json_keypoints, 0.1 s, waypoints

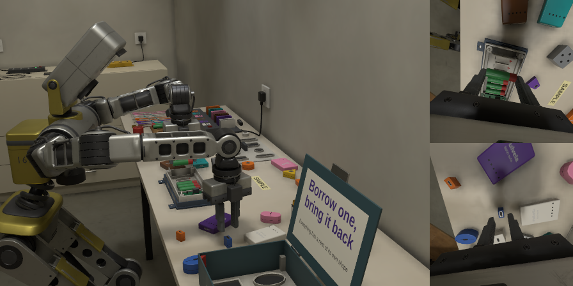R 529 -398 860, 0 0 -100, 86 51 0, 28. L 395 12 889, -1 1 -100, 97 26 0, 64. Base. Camera 516 -1533 1430, -1 95 -30, 100 0 -3
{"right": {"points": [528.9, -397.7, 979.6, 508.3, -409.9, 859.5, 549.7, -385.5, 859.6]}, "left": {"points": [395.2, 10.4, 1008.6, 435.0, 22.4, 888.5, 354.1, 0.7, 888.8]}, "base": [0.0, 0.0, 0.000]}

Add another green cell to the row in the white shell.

{"right": {"points": [529.2, -397.0, 980.0, 508.6, -409.2, 860.0, 549.9, -384.8, 860.0]}, "left": {"points": [401.5, -13.5, 983.7, 435.1, -4.3, 863.6, 367.6, -22.4, 863.7]}}
